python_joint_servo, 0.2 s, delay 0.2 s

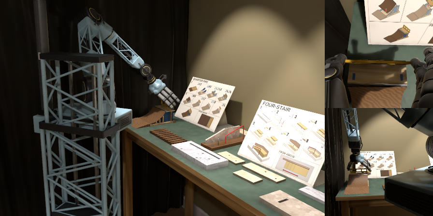R joints -44 47 -52 114 54 9 88, 783 -59 976, 47 -39 -79, -61 -79 2, 148, tips 0 -87 177, 30 104 172, 0 85 178, -30 104 172. Torso joints 535. Camera -1328 -897 1505, 90 37 -25, 38 -92 1
arm.servo_j([-0.775, 0.827, -0.910, 1.993, 0.936, 0.151, 1.530])
arm.gripper.move(0.148)
arm.move_thumb(0.000, -0.087, 0.177)
arm.move_index(0.030, 0.104, 0.172)
arm.move_middle(0.000, 0.085, 0.178)
arm.move_ring(-0.030, 0.104, 0.172)
torso.move(0.535)

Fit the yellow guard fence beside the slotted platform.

arm.servo_j([-0.763, 0.830, -0.892, 1.994, 0.941, 0.137, 1.526])
arm.gripper.move(0.134)
arm.move_thumb(0.000, -0.084, 0.178)
arm.move_middle(0.000, 0.078, 0.180)
arm.move_ring(-0.030, 0.104, 0.171)
